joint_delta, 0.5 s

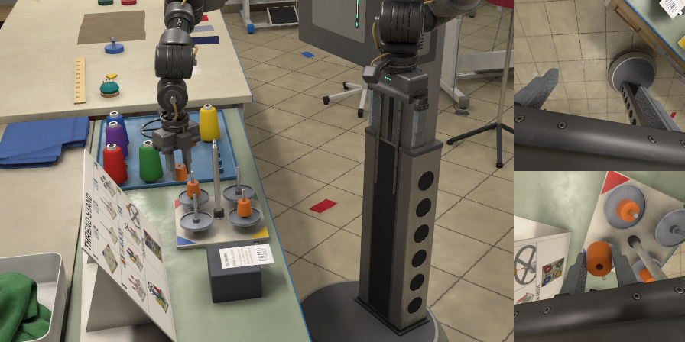R joints 87 -1 -113 63 -68 8 57, 583 -47 160, 0 0 -100, -99 -15 0, 34. L joints -14 125 12 125 -66 24 138, 367 478 412, 0 0 -100, 0 -100 0, 110. Torso joints 893. Base. Camera 1231 1393 984, -46 -76 -47, -85 53 -3

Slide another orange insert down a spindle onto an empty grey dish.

R481397492382493523492466 L500501501500500501501500
